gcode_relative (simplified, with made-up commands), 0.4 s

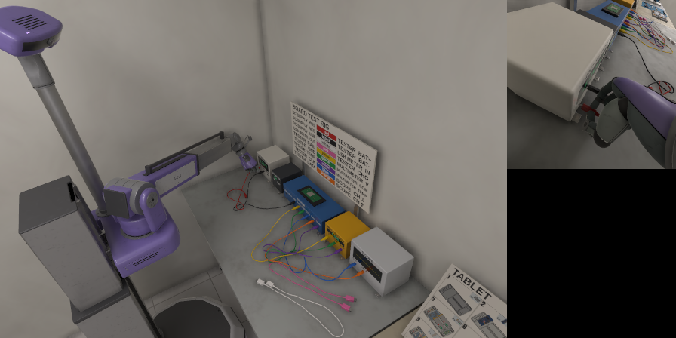R 740 369 27, 35 17 -92, -7 -98 -20, 0, tips 18 38 105, 19 57 104, 7 33 70, -8 29 64, -17 31 56. Base. Camera 27 -977 1098, 38 73 -57, 84 -53 -12

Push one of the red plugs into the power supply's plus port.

G91 G1 X9.7 Y-1.1 Z0.9 A0.4 B0.0 C-2.7 S0.0
